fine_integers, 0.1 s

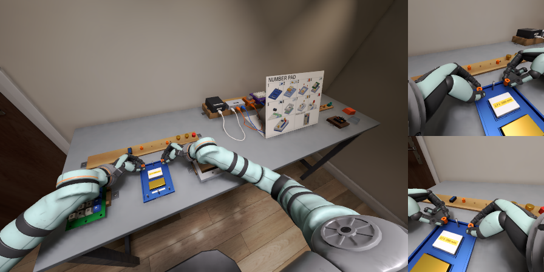R 516 -49 29, 1 73 -68, 100 -5 -4, 3, tips 13 27 105, 13 48 105, 5 37 61. L 515 30 29, 1 -67 -74, -100 -2 0, 3, tips 13 -28 104, 13 -51 105, 6 -37 61. Base. Camera 175 -36 490, 62 -34 -71, -40 -91 8
51552,-4900,2892,-17857,-16736,-7392,317,1275,2651,10503,1338,4786,10540,533,3669,6076,51461,3016,2897,18145,-17819,6970,278,1285,-2837,10417,1308,-5060,10499,560,-3690,6074,0,0,0

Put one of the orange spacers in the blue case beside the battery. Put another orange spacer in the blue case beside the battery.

51540,-4909,2356,-17836,-16678,-7382,63,1296,2814,10467,1412,4587,10508,529,3662,6057,51449,2992,2351,18150,-17824,6969,148,1288,-2874,10464,1309,-5050,10542,555,-3682,6054,10,-6,1
